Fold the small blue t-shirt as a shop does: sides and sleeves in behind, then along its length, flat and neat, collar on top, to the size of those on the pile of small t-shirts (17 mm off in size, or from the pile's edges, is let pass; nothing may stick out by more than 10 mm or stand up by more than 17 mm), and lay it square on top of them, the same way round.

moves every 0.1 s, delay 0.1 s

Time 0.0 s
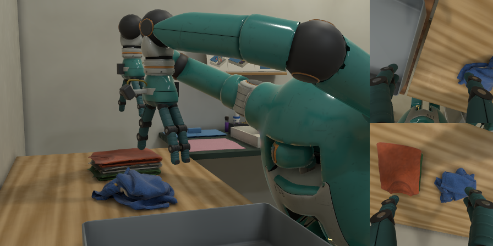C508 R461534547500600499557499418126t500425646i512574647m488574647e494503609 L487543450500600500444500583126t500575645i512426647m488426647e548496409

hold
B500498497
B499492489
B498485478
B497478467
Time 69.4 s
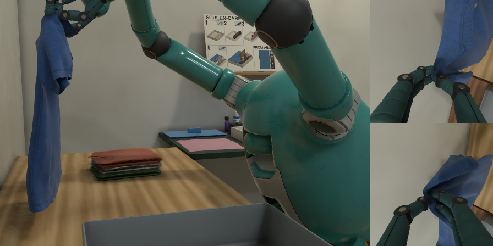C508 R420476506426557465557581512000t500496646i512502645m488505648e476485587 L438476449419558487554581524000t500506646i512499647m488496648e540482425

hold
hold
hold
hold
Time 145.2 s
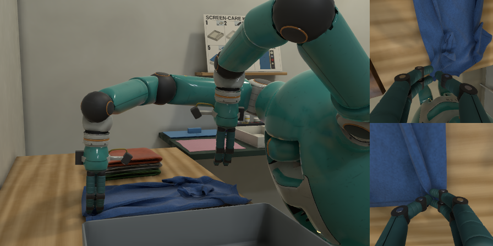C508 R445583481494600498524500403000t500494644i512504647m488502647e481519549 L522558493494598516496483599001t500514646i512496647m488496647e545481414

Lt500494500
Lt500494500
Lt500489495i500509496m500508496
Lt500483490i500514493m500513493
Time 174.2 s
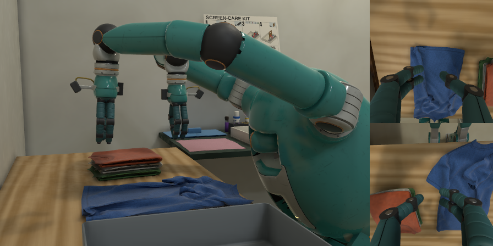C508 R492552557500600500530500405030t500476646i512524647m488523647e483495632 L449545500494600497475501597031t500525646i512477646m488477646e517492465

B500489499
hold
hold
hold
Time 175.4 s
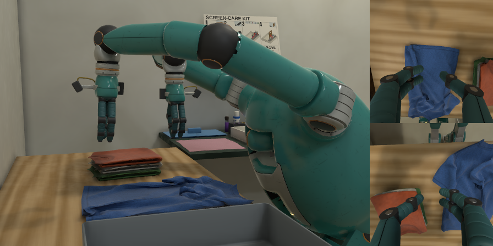C508 R491552560500600500530500404030t500476646i512524647m488523647e482495635 L452545505494600497471501596033t500525645i512476646m488476646e518490463

L534506504501489498500
L532508505501489498500
L531509505502489498500
L530510505502489498500e511494488
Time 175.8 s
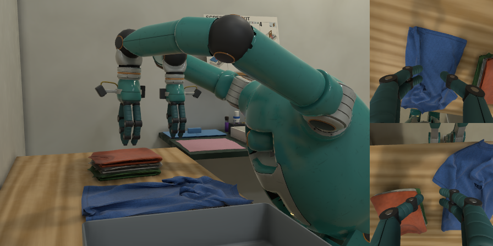C508 R491552560500600500530500404030t500476646i512524647m488523647e482495635 L466548506496600498456500590034t500526646i512475646m488475646e524488456

L529511505501489498500
L528512505501489499500
L527512506501489499500
L525513506501489498500
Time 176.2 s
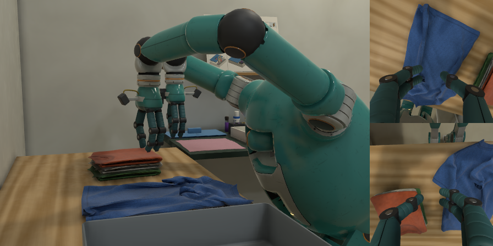C508 R491552560500600500530500404030t500476646i512524647m488523647e482495635 L479553508498600499442499581034t500526646i512475646m488475646e528486451

L524514507501489498500
L525516508501490499500
L525517509501492499500e503497499
L525520509500493499500
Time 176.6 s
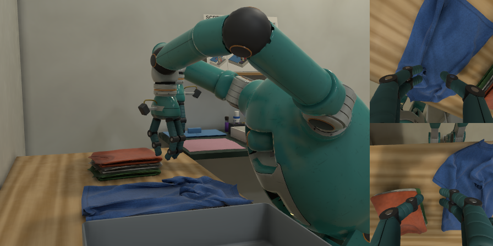C508 R491552560500600500530500404030t500476646i512524647m488523647e482495635 L490560512500600500430500571034t500526646i512475646m488475646e529485450

L524523510500493500500
L523525510500493500500
L520524509500492500500
L515523507500492500500
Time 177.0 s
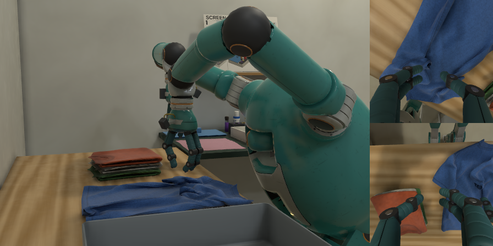C508 R491552560500600500530500404030t500476646i512524647m488523647e482495635 L500569516500600500423500563034t500526646i512475646m488475646e528486452

L509521504501493500500
L505519502
L501516500500499500500
L500514500e495504504
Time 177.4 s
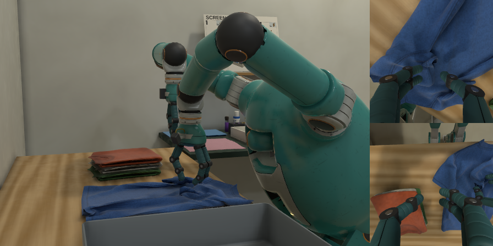C508 R491552560500600500530500404030t500476646i512524647m488523647e482495635 L504578517500600500418500557034t500526646i512475646m488475646e525489453

L500514500e495504504
L500513500
L500511500
L500507500
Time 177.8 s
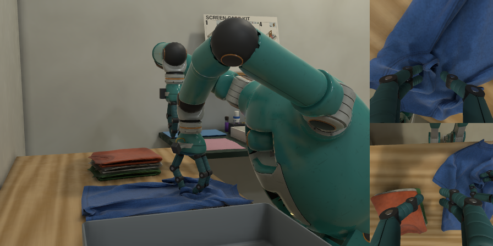C508 R491552560500600500530500404030t500476646i512524647m488523647e482495635 L504584517500600500418500557034t500526646i512475646m488475646e523491454

hold
hold
hold
L501495501
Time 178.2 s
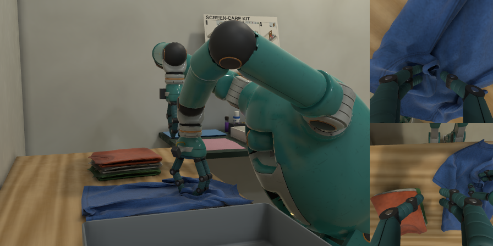C508 R491552560500600500530500404030t500476646i512524647m488523647e482495635 L504585517500600500418500557034t500526646i512475646m488475646e523492454

L502491502
L502494503
L502500504
L502505503
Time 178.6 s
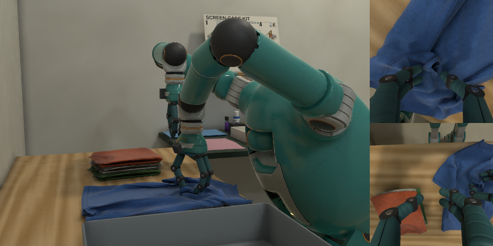C508 R491552560500600500530500404030t500476646i512524647m488523647e482495635 L504583518500600500418500557034t500526646i512475646m488475646e523490455

L501507501
L500505500
hold
hold
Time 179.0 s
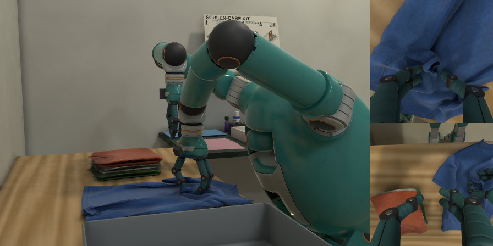C508 R491552560500600500530500404030t500476646i512524647m488523647e482495635 L505585519500600500418500557034t500526646i512475646m488475646e522491455

Lt500495500i500504500m500504500
hold
Lt500494500i500504500m500505500
Lt500495500i500504500m500505500
Lt500495500i500504500m500505500
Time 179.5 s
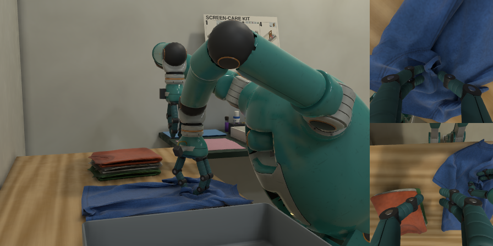C508 R491552560500600500530500404030t500476646i512524647m488523647e482495635 L505585519500600500418500557023t500520646i512479646m488480646e522491455

Lt500495500i500504500m500505500
Lt500495500i500504500m500505500
Lt500495500i500504500m500505500
Lt500495500i500505500m500505500
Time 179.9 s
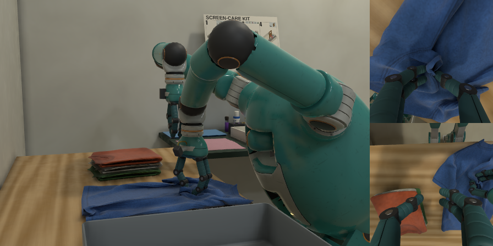C508 R491552560500600500530500404030t500476646i512524647m488523647e482495635 L505585519500600500418500557012t500514646i512484646m488485647e522491455

Lt500494500i500505500m500505500
Lt500494500i500505500m500505500
Lt500494500i500505500m500505500
Lt500494500i500505500m500506500
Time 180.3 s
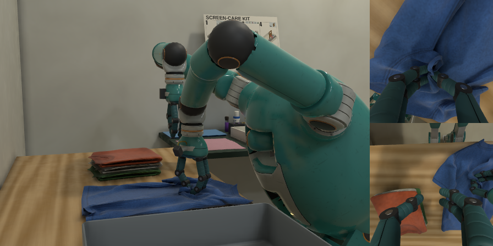C508 R491552560500600500530500404030t500476646i512524647m488523647e482495635 L505585519500600500418500557001t500508646i512489647m488490647e522491455

Lt500493499i500505500m500506499
Li500506500m500508499
Lt500497498i500507499m500506498
Li500508498m500503498
Lt500495498i500504498m500505498
Lt500488495i500507496m500509496
Lt500482492i500512495m500513495
Lt500479489i500515493m500516493
hold
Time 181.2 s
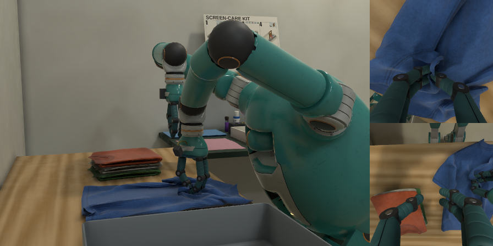C508 R491552560500600500530500404030t500476646i512524647m488523647e482495635 L505585519500600500418500557000t500506647i512493647m488493647e522491455

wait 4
L502491497500503500500
L503480494500506500500
L504476491500508500500
L505477490500508500500
